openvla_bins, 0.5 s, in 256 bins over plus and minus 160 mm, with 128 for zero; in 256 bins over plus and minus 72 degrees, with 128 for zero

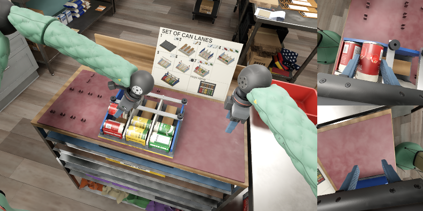R 259 63 718, -7 66 75, -27 71 -65, 56. L -164 18 835, -51 47 73, 28 -71 65, 52. Camera 756, 7 -66 -75

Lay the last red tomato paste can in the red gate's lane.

128 128 128 128 128 128 130 127 137 138 128 128 128 98
